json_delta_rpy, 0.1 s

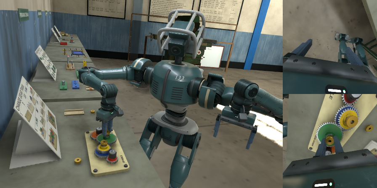R 411 -146 89, 0 -1 -100, 100 6 0, 25. L 272 373 208, -1 0 -100, 0 -100 0, 110. Base. Camera 1051 427 607, -80 -50 -34, -56 82 10

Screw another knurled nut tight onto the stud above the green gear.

{"right": {"position": {"x": -0.3, "y": -0.1, "z": -0.1}, "rotation": {"roll": 0.1, "pitch": 0.1, "yaw": -12.4}, "grip": 0.14}}
